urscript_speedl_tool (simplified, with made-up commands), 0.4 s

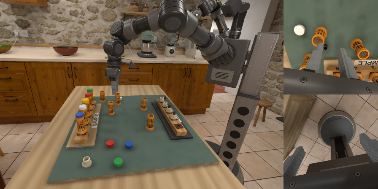R 361 79 1148, 0 100 0, 58 0 82, 110. L -122 275 698, 1 100 0, -7 0 -100, 31. Base. Camera 1222, 2 38 92, 100 -5 0

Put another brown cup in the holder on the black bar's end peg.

right: speedl(in_tool([0.000, 0.000, 0.000, 0.00, 0.00, 0.00]), a=5)
right: rq_move(0)
left: speedl(in_tool([-0.058, -0.017, 0.102, -0.01, 0.01, -0.13]), a=5)
left: rq_move(184)
set_base([0.000, 0.000, 0.000])
